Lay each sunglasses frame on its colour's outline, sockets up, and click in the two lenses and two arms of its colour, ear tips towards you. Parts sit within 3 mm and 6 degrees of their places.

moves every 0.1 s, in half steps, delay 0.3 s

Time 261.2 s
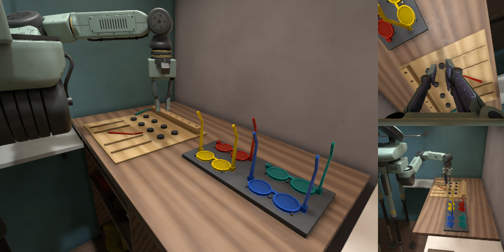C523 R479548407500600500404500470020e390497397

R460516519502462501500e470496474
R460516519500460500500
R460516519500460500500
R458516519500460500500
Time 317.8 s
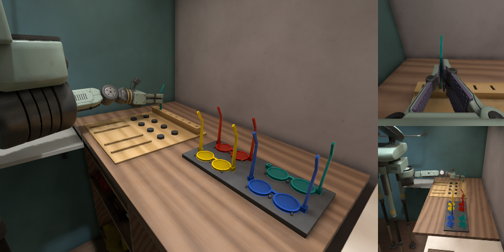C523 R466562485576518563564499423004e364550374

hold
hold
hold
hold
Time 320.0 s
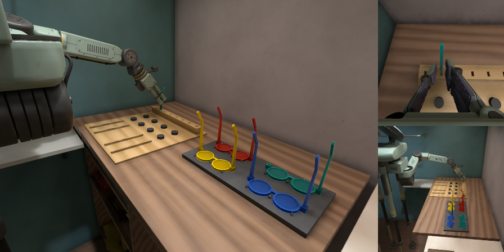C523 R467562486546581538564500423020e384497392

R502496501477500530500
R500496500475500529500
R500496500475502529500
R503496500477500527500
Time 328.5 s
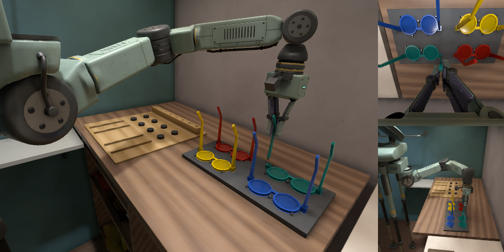C523 R562552370498600499436500577004e479502400

R499514502
R499514502
hold
hold
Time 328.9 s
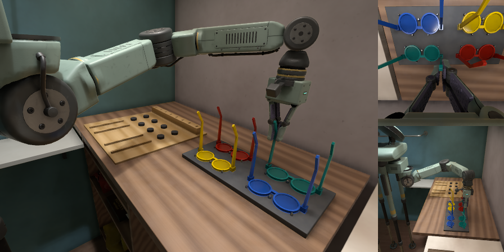C523 R562556370498600499436500577004e479503401

hold
R501504498
R500506500
R500508500
R500512500
R500514500
R500516500
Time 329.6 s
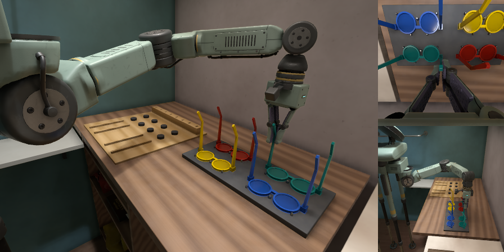C523 R562557370498600499436500577004e479504401

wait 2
R501510498
R501504498
R501498498
R500494500
R500492500
hold
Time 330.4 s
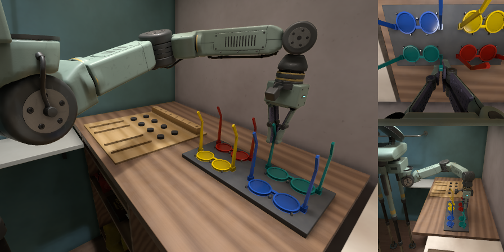C523 R562557370498600499436500577004e479504401

hold
hold
hold
hold
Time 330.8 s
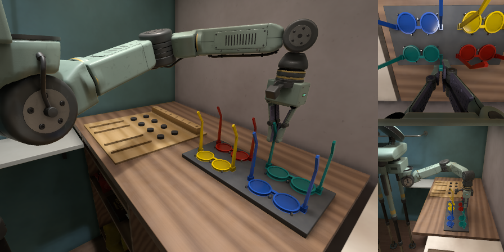C523 R562556370498600499436500577004e479503401

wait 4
R498502499499498502500
R498504499
R498506499
R500506500501500498514
hold
hold
hold
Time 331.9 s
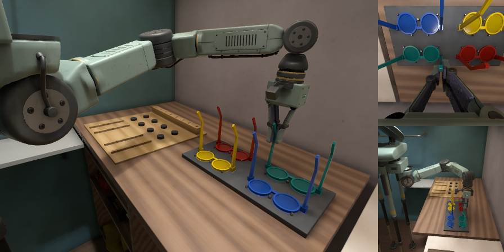C523 R562557370497600498435500576004e479504401

hold
hold
hold
hold
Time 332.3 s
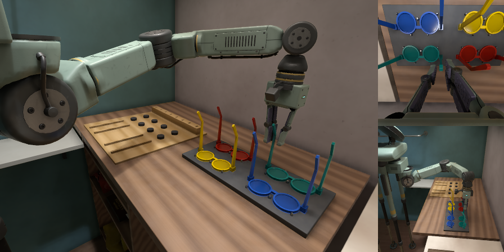C523 R562557370498600499435500576020e479504401

R500496500
R500488500
R500472500
R500458500
R502438501
R502422501
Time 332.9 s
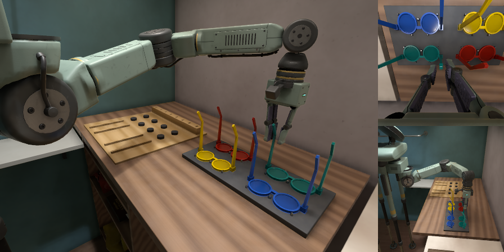C523 R562554370498600499435500576020e479502401

R492422494
R483426483499500502540
R465444467
R452458454500500500500
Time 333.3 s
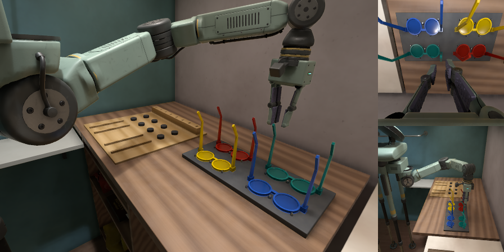C523 R562540369498600499435500576020e479496398

R453472457
R462482465
R475492476
R489498488
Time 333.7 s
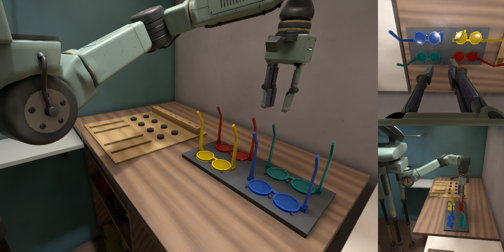C523 R553530361498600499436500576042e474490398

hold
R498500499
hold
hold
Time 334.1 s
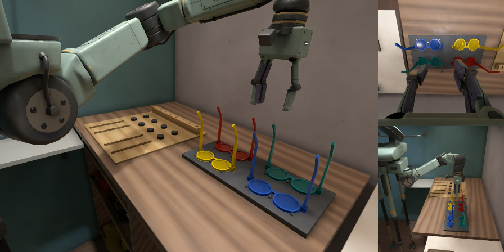C523 R550529358498600499435500576060e473489398

hold
hold
hold
hold
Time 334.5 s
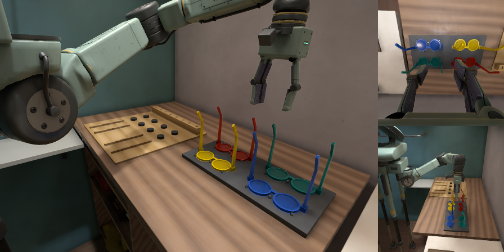C523 R550529358498600498435500576060e473489398

hold
hold
